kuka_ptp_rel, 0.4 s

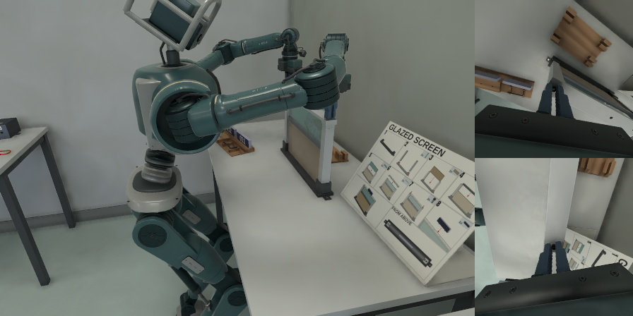R joints 105 21 -87 81 -78 100 -49, 496 -74 298, 0 0 -100, 94 34 0, 9. L joints 110 53 -94 87 -79 102 52, 495 315 298, 1 0 -100, 30 -95 0, 9. Torso joints 349. Base. Camera 49 -962 608, 14 89 -43, 98 -18 -5

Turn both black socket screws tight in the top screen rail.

R: PTP_REL {A1 2.52, A2 -0.02, A3 -4.00, A4 0.06, A5 2.60, A6 -2.50, A7 45.36}
R: GRIP(0.0)
L: PTP_REL {A1 -1.38, A2 -0.28, A3 1.68, A4 -0.20, A5 -0.93, A6 1.01, A7 -46.49}
L: GRIP(0.0)
SET_torso({t1 1.2})
